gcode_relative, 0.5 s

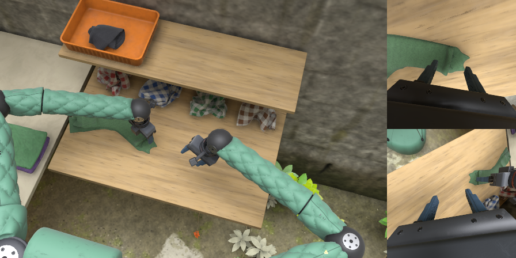R 633 -129 184, 0 47 -88, 26 85 45, 65. L 724 102 61, 0 0 -100, -47 -88 0, 64. Base. Camera -19 -317 1705, 45 12 -89, 28 -96 1

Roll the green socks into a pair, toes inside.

T2 G91 G1 X2.7 Y2.3 Z-32.5 A0.1 B0.4 C-0.7 S64.3
